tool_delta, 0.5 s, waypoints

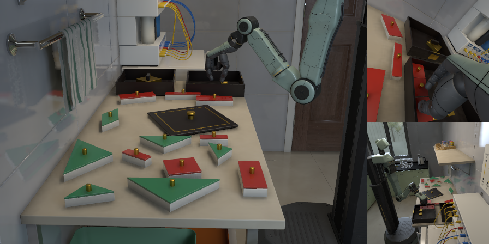R 140 452 1783, -2 100 1, -82 -2 57, 18, tips 19 29 149, 20 79 150, 8 52 82, -13 50 73. Base. Camera 1332, 0 34 94, 100 0 0

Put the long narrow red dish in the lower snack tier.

R614581504502500496501t500501500i499504500m500500507r500499506
